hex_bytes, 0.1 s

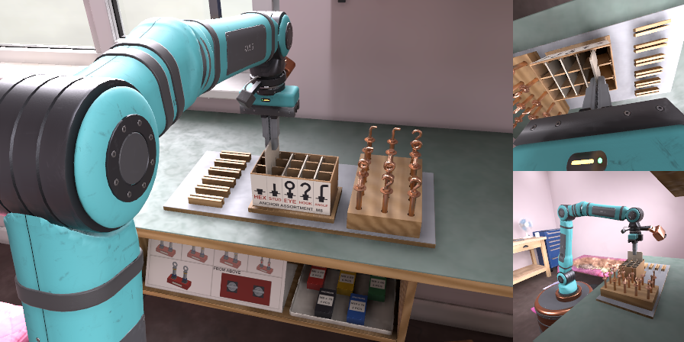R 3 457 847, 0 100 0, -95 0 30, 2. Base. Camera 613, -3 53 85, 100 6 0

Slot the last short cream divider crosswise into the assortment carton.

80280588C800800800FFF800800800
